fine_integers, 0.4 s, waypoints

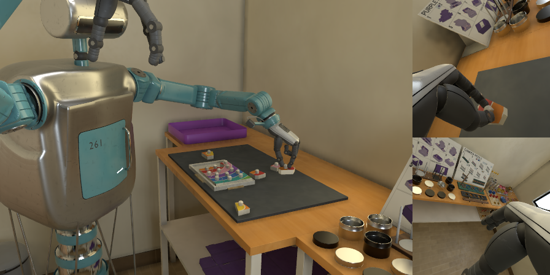R 467 -322 474, 0 0 -100, 100 0 0, 96, tips 15 -12 123, 21 106 124, 4 106 125. L 583 374 94, 1 1 -100, -100 2 -1, 2, tips 15 -34 124, 16 -58 126, 7 -44 63. Base. Camera 810 -779 496, -40 88 -26, 91 41 0
46747,-32213,47422,-22185,-22215,-10,9600,1503,-1200,12308,2122,10562,12425,404,10632,12533,58318,37382,9443,-21843,22369,-1,189,1521,-3408,12446,1579,-5759,12581,674,-4435,6308,0,0,0

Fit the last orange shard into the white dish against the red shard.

46720,-32212,47437,-22196,-22221,-5,9600,1500,-1198,12309,2123,10560,12426,403,10630,12534,47257,39527,9429,-20450,23775,36,0,1632,-4286,12194,1707,-4932,12326,673,-4479,6288,-1,-1,0
